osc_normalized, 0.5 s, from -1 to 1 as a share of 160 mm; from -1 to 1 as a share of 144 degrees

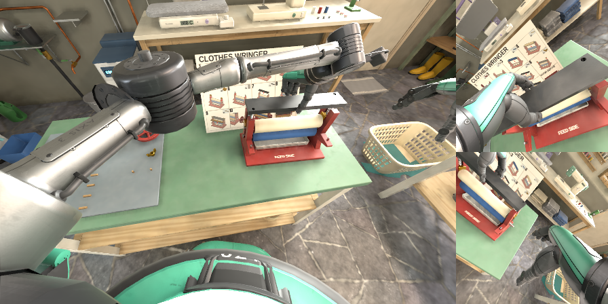R 465 -437 252, 0 1 -100, 93 36 0, 96, tips 15 -12 123, 21 106 124, 4 106 125, -13 107 122, -28 104 102. L 556 -155 215, 0 0 -100, -97 -26 0, 51, tips 14 -13 124, 24 -80 125, 7 -80 125, -10 -43 56, -22 -42 51. Base. Head 6 50. Camera 113 8 547, 57 7 -82, 11 -99 -1

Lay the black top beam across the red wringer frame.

[0.000, 0.000, 0.000, 0.000, 0.000, 0.000, -1.00, 0.000, 0.000, 0.000, 0.000, 0.000, 0.000, 0.000, 0.000, 0.000, 0.000, 0.000, 0.000, 0.000, 0.000, 0.000, 0.004, 0.005, -0.004, 0.000, 0.000, 0.000, 0.24, 0.007, 0.001, 0.000, 0.000, 0.000, 0.000, 0.000, 0.000, 0.000, 0.000, 0.000, 0.000, 0.000, 0.000, 0.000, 0.000, 0.000, 0.000, 0.000, 0.000]
